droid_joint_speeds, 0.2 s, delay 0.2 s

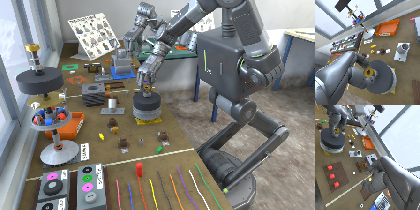R joints 118 83 -74 130 -82 80 -154, 390 -283 207, 0 0 -100, 91 42 0, 11, tips 15 28 124, 15 65 125, 6 43 74, -10 40 66, -21 39 59. L joints 161 -7 -128 109 110 -59 118, 440 -26 148, 0 -1 -100, -91 -41 0, 25, tips 17 -25 124, 24 -65 125, 6 -65 125, -10 -43 56, -22 -42 51. Torso joints 164. Base. Camera 779 758 555, -39 -78 -50, -90 44 1

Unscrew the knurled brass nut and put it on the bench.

[-0.01, 0.00, -0.01, 0.01, -0.01, -0.01, 0.00, 0.89, 0.000, 0.000, 0.000, 0.000, 0.000, 0.000, 0.000, 0.000, 0.000, 0.000, 0.000, 0.000, 0.000, 0.000, 0.000, -0.88, -0.01, 0.43, -0.95, 0.29, -1.42, 1.58, 0.90, 0.000, 0.000, 0.000, 0.000, 0.005, -0.001, 0.000, 0.000, 0.000, 0.000, 0.000, 0.000, 0.000, 0.000, 0.000, 0.003, 0.000, 0.000, 0.00]
